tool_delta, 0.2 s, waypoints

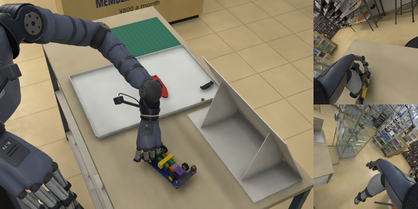R -190 542 341, 0 100 0, 90 0 -43, 96, tips 15 -12 123, 21 106 124, 4 106 125, -13 107 122, -28 104 102. L -41 976 752, 0 100 0, 8 0 100, 0, tips 12 -37 107, 25 -56 108, 7 -44 74, -10 -41 66, -22 -40 59. Base. Camera 1010, 0 70 71, 100 0 0

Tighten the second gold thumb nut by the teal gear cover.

R500500500t500500500 L500500501500500499501t496502499i504498499m500500499r500500500l500500500 B501500500
